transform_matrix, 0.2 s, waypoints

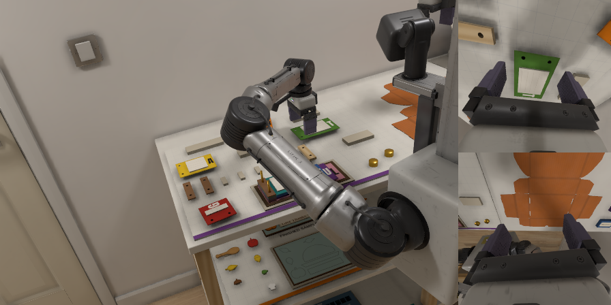R 402 -372 273, 0 0 -100, 0 -100 0, 94. L 530 29 54, 0 0 -100, 98 -20 0, 94. Base. Camera -381 684 684, 78 -33 -53, -48 -86 -16
right matrix: 1.000 0.000 0.000 0.402 0.000 -1.000 0.000 -0.372 0.000 0.000 -1.000 0.273; gripper: 0.094
left matrix: 0.205 0.979 0.001 0.530 0.979 -0.205 0.000 0.029 0.000 0.001 -1.000 0.054; gripper: 0.094
base: 0.000 0.000 0.000

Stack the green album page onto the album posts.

left matrix: 0.205 0.979 0.002 0.529 0.979 -0.205 0.000 0.019 0.000 0.002 -1.000 0.045
